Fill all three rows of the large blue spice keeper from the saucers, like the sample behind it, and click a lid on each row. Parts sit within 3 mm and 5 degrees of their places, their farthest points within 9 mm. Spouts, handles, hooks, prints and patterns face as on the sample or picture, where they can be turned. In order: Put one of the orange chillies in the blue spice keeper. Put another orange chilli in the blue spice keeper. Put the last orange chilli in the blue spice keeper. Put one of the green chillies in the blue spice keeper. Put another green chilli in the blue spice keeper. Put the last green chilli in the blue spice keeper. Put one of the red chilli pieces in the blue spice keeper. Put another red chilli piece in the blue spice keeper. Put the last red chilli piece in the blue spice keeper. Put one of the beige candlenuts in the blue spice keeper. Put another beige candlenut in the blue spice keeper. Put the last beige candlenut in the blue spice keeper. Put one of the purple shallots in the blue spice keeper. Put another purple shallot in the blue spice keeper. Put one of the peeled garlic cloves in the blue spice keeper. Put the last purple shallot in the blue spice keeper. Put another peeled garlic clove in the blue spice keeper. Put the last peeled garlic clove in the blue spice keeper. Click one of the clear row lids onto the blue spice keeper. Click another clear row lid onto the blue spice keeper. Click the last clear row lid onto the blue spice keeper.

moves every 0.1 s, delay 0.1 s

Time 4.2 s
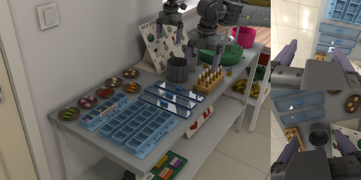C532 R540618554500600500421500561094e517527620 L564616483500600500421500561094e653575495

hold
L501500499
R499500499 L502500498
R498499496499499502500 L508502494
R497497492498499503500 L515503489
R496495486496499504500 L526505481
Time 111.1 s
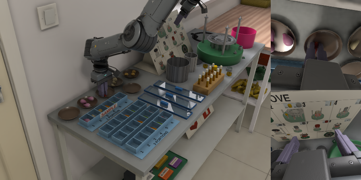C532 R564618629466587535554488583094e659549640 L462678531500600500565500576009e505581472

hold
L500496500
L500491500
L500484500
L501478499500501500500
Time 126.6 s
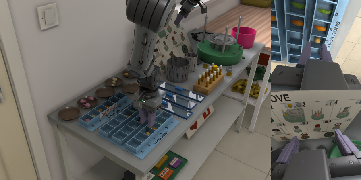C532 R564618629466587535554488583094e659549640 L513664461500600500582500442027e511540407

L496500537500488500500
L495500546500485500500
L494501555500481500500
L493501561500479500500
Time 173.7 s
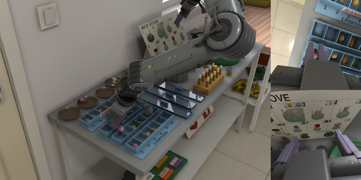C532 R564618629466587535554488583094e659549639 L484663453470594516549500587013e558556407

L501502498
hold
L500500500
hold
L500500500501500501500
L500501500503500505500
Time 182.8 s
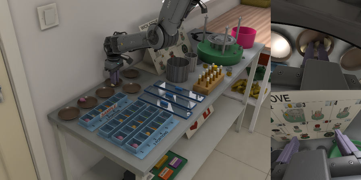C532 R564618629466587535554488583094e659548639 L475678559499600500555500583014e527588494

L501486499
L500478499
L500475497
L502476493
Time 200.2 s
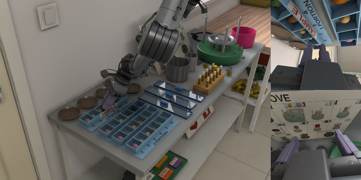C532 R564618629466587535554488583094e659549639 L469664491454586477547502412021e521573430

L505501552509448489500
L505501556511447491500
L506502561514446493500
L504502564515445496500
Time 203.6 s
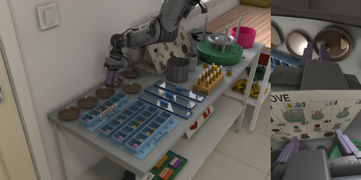C532 R564618629466587535554488583094e659549639 L470674551477594474562535571021e528586503

L501496502504500497500
L503497504507500494500
L506500506510500490500
L507501508513500488500
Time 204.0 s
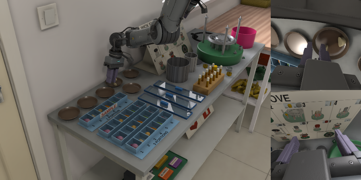C532 R564618629466587535554488583094e659549639 L471673552482596479563528572021e530587501

L506503507513500489500
L505505506511500491500
L503504504507500494500
L502503502
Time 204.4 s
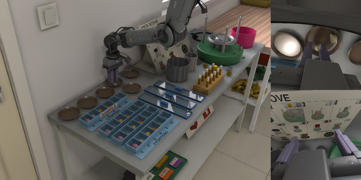C532 R564618629466587535554488583094e659549639 L473674555498600497566504575021e536588502

hold
hold
hold
hold
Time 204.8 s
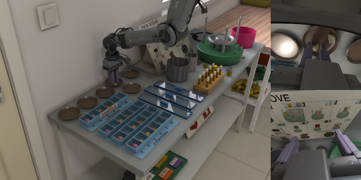C532 R564618629466587535554488583094e659549639 L474675556500600499566500575021e537588503

L500502500
L501504500
L501506501501500500500
L501508501
L500507500
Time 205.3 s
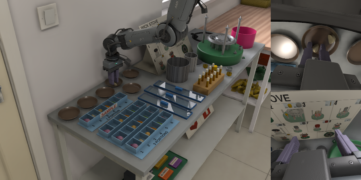C532 R564618629466587535554488583094e659549639 L474677556500600500566500575021e537587503

L499504500
hold
hold
L500500500500500500492
hold
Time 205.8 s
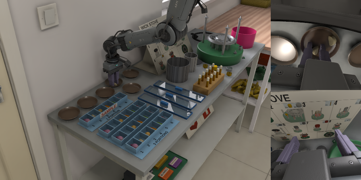C532 R564618629466587535554488583094e659549639 L474679556500600500566500575021e536587504

hold
hold
L500502500
hold
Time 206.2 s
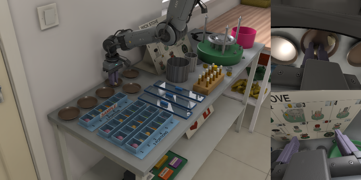C532 R564618629466587535554488583094e659549639 L474678556500600500566500575014e536587504

hold
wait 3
Le497503489
Le494505482
Le493504483
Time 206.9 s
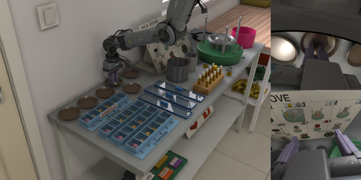C532 R564618629466587535554488583094e659549639 L474678557500600500566500575014e535588502

Le492502485
Le490501486
Le489500487
Le488499489
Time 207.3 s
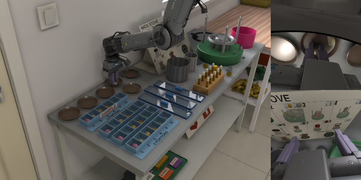C532 R564618629466587535554488583094e659549639 L473678557500600500566500575014e530589495

L501501499e488499490
L501498499e493500493
L501493499e500501495
L501484500
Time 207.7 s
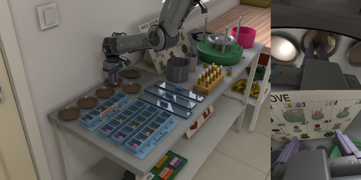C532 R564618629466587535554488583094e659549639 L474677556500600500566500575014e527589492

L500477499
L501475495
L502478489
L504487479
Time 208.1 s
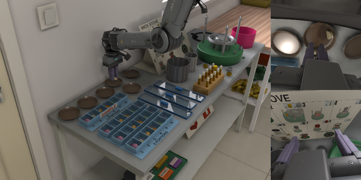C532 R564618629466587535554488583094e659549639 L474667555500600500566500575014e532590488

L506494469500499500500
L508499456500498500500
L510501447
L512501439500498500500
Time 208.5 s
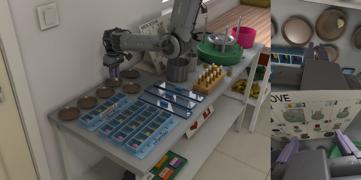C532 R564618629466587535554488584094e659549639 L477665539500600501564500576014e543592476

L513500434
L513501432500498500500
L513501432499498500500
L513500432499498500500
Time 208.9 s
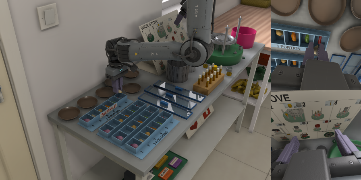C532 R564618629466587535554488584094e659549639 L482665514500600501563499578014e556592468

L513500432500498500500
L512501434500498500500e525494502
L512501438499498500500e516495503
L509502445499498500500e510497504
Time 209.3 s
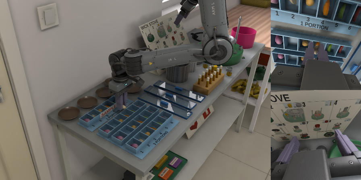C532 R564618629466587535554488583094e659549639 L488665481499600501560500580014e572588467

L509504455e505499503
L506507467500499500500e501499497
L504508477
L502507487
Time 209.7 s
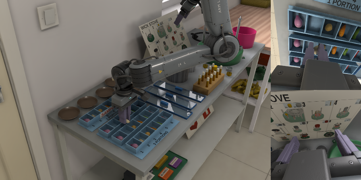C532 R564618629466587535554488584094e659549639 L491667463500600501559500581014e574588466

L501505494
hold
hold
hold
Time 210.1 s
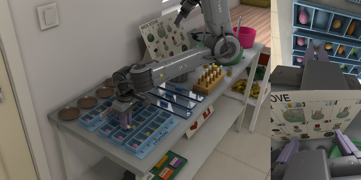C532 R564618629466587535554488583094e659549639 L492669460500600500559500581014e574587465

L501502499499499500500
L502505499
L502510499
L501514500
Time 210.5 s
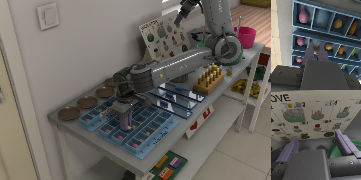C532 R564618629466587535554488583094e659549639 L492671460500600499558501582014e574587462

L500515500
L500514500
L500511500
L500507500500500499503
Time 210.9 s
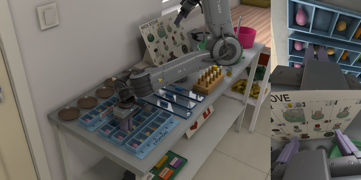C532 R564618629466587535554488583094e659549639 L492677460500600500558501582014e572586458

hold
hold
hold
hold
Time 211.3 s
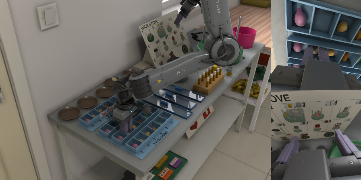C532 R564618629466587535554488583094e659549639 L492678460501600499558500582017e572587458

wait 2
L500497500
L500492500
L500484501
L500477501500500501504
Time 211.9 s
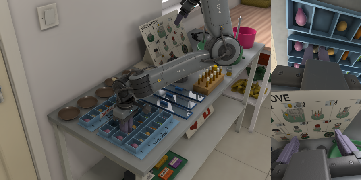C532 R564618629466587535554488583094e659549639 L492676460501600499558500582017e572587459

L500476501
L500478502
L498485506
L498493511500499499500
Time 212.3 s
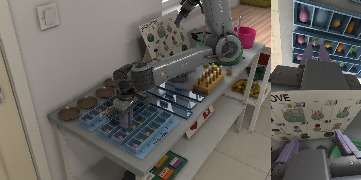C532 R564618629466587535554488583094e659549639 L492666461499600499558501582021e575587468

L497498521500498499500
L495500531500498500500
L493501542500497500500
L492500550500497500500
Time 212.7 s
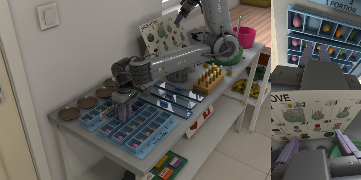C532 R564618629466587535554488583094e659549639 L491665471500600499555500583021e574588467

L491500559500496500500
L490500565500496500500
L489500568501496500500
L489500568501496500500
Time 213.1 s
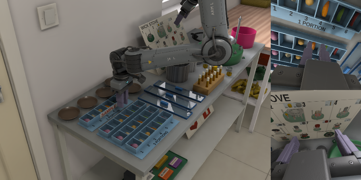C532 R564618629466587535554488583094e659549639 L487665494500600499551501586021e567589464

L490500568500495500500
L489500568500495500500
L489500569501496500500
L489500568501496500500
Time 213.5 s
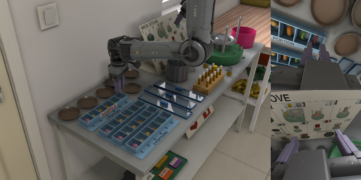C532 R564618629466587535554488583094e659549639 L482665528501600499544500590021e547592474

L491500563500496500500
L491499558500497501500
L493499548501497501500
L494500539501497500500
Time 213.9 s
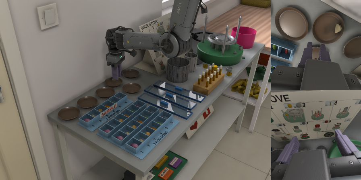C532 R564618629466587535554488583094e659549639 L478665552500600499539501592021e536591486

L496500528
L497499519
L499500510
L500500505500499500500
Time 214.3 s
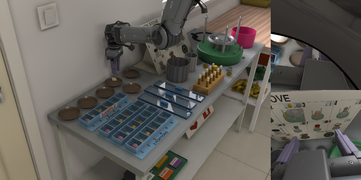C532 R564618629466587535554488583094e659549639 L476665565500600499537500593021e530588496

hold
hold
hold
L500502501505501499500
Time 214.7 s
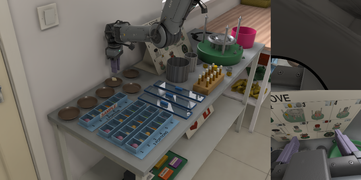C532 R564618629466587535554488583094e659549639 L476665567500600499536501593021e530588497

L501503504510501497500
L503506507515501494500
L504509510520501492500
L504513509518501493500
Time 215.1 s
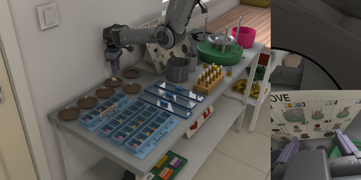C532 R564618629466587535554488583094e659549639 L477667569507598517537482591021e534588498

L504514508512501495500
L502513508506500498500
L502512506
L501508502
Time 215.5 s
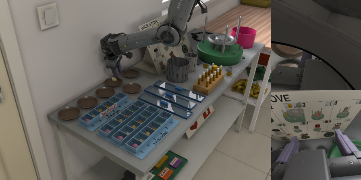C532 R564618629466587535554488583094e659549639 L478673572513594532536465587021e537587503

L500504501
L499501500
L499500498
L499500495
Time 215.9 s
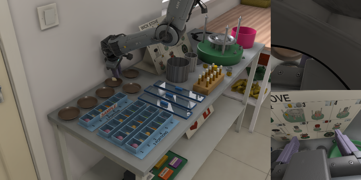C532 R564618629466587535554488583094e659549639 L478674573513594532536466587021e535587503

L498500493
L497500492
L496500493
L497500495
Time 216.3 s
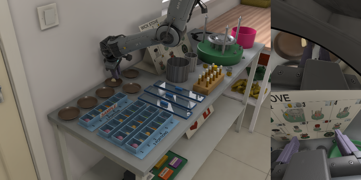C532 R564618629466587535554488583094e659549639 L477674570513594532536466587021e536588502

L499500497
L500498498
L500496499499500500500
L499496498496500502500
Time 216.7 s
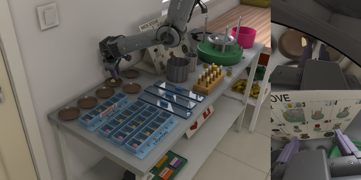C532 R564618629466587535554488583094e659549639 L477674568513594531536466587021e536588502

L498497495492500503500
L497500491487500505500
L496502491483500507500
L496503491484500507500
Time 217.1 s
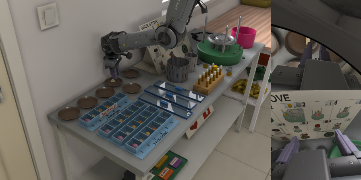C532 R564618629466587535554488583094e659549639 L476673565505599514538485591021e533588498

L496505492486500505500
L498505494491500503500
L499502498
L500501500
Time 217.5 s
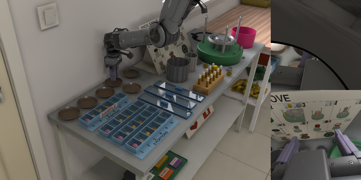C532 R564618629466587535554488583094e659549639 L475675563500600500538500592021e528587498

hold
hold
L500500500
hold
L500502499
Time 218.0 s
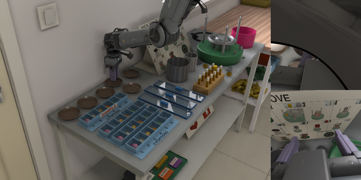C532 R564618629466587535554488583094e659549639 L474675563500600500538500592021e528587498

L500504499
L500506500
L500507500
L500507500
